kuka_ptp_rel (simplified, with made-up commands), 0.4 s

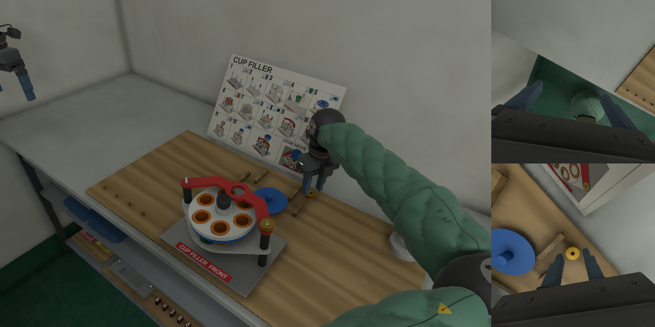R joints 100 54 -107 87 -84 82 -13, 860 -436 42, 0 0 -100, 69 -72 0, 36. L joints 114 64 -101 107 103 -97 43, 714 404 238, 0 0 -100, 0 -100 0, 110. Torso joints 526. Base. Camera 167 -450 647, 75 24 -62, 33 -94 4

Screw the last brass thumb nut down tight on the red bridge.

R: PTP_REL {A1 -1.06, A2 0.03, A3 -0.12, A4 0.24, A5 -0.85, A6 -1.39, A7 0.80}
